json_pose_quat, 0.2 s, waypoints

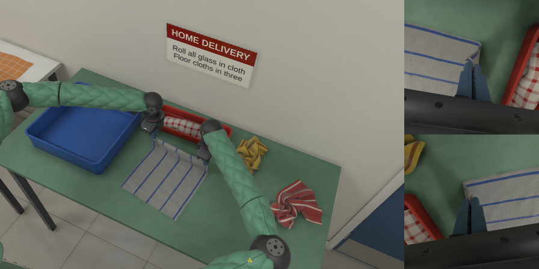R 869 -198 973, 0 0 -100, -100 0 0, 2. L 870 69 974, 0 0 -100, 100 0 0, 2. Camera 115 -472 2140, 58 24 -78, 47 -88 8
{"right": {"position": [0.869, -0.198, 0.973], "rotation": [0.003, 0.708, -0.706, 0.000], "gripper": 0.002}, "left": {"position": [0.870, 0.069, 0.974], "rotation": [0.001, -0.707, -0.707, 0.001], "gripper": 0.002}}

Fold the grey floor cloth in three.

{"right": {"position": [0.902, -0.197, 0.936], "rotation": [-0.001, 0.701, -0.713, 0.000], "gripper": 0.003}, "left": {"position": [0.903, 0.069, 0.938], "rotation": [-0.001, -0.710, -0.704, -0.001], "gripper": 0.003}}
